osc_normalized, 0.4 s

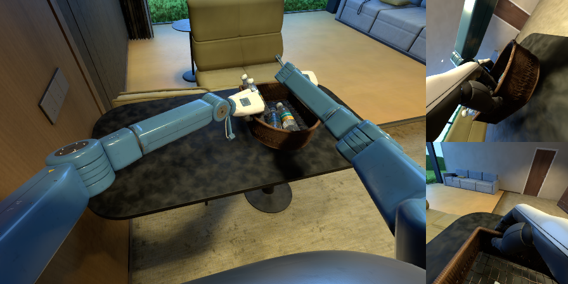R 984 -684 892, 49 -18 -86, -5 -98 18, 0, tips 21 63 175, 29 85 177, 5 83 178, -18 82 172, -39 83 155. L 825 -378 896, 46 -33 -82, -2 93 -38, 3, tips 21 -59 176, 29 -79 178, 6 -86 178, -17 -92 172, -39 -82 155. Camera 142 -27 1515, 67 -17 -72, -25 -97 0

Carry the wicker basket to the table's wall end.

[0.015, 0.060, 0.001, 0.005, 0.006, 0.036, 1.00, 0.000, 0.000, 0.000, 0.000, 0.000, 0.000, 0.000, 0.000, 0.000, 0.000, 0.000, 0.000, 0.000, 0.000, 0.000, -0.037, 0.031, 0.005, 0.000, -0.002, 0.041, 1.00, 0.000, 0.000, 0.000, 0.000, 0.000, 0.000, 0.000, 0.000, 0.000, 0.000, 0.000, 0.000, 0.000, 0.000, 0.000]
